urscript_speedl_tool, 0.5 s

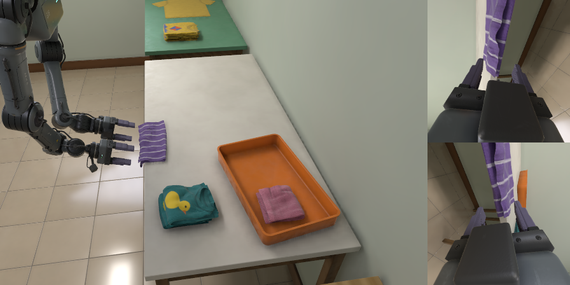R -343 928 1058, 94 31 15, 31 -95 4, 66. L -369 929 1219, 94 32 15, -31 95 -5, 66. Base. Camera 933, 0 63 78, 100 0 0

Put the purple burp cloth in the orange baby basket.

speedl(in_tool([0.000, 0.014, 0.061, -0.11, 0.01, 0.00]), a=5) # right
rq_move(76) # right
speedl(in_tool([0.001, -0.014, 0.062, 0.11, 0.01, 0.00]), a=5) # left
rq_move(77) # left
set_base([0.000, 0.000, 0.000])
